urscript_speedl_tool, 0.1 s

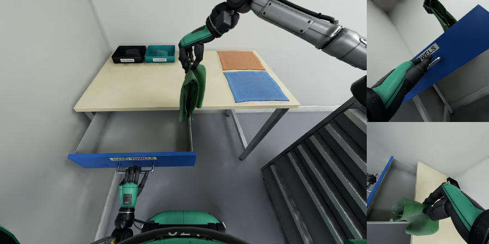R 18 242 435, -7 100 1, -94 -7 34, 3, tips 12 34 125, 21 50 126, 5 53 128, -12 47 122, -28 49 109. L -208 643 201, -1 51 86, -1 86 -51, 0, tips 64 -96 79, 24 -85 107, 5 -84 111, -13 -82 107, -24 -37 54. Base. Head 0 44. Camera 1296, 0 78 63, 100 0 0

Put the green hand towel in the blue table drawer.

speedl(in_tool([0.000, 0.000, 0.000, 0.00, 0.00, 0.00]), a=5) # right
rq_move(254) # right
set_thumb([0.000, 0.000, 0.000]) # right
set_index([0.000, 0.000, 0.000]) # right
set_middle([0.000, 0.000, 0.000]) # right
set_ring([0.000, 0.000, 0.000]) # right
set_little([0.000, 0.000, 0.000]) # right
speedl(in_tool([0.001, 0.017, -0.030, 0.00, 0.00, 0.00]), a=5) # left
rq_move(255) # left
set_thumb([0.000, 0.000, 0.000]) # left
set_index([0.000, 0.000, 0.000]) # left
set_middle([0.000, 0.000, 0.000]) # left
set_ring([0.000, 0.000, 0.000]) # left
set_little([0.000, 0.000, 0.000]) # left
set_base([0.000, 0.000, 0.00])
set_head([0.00, 0.00])
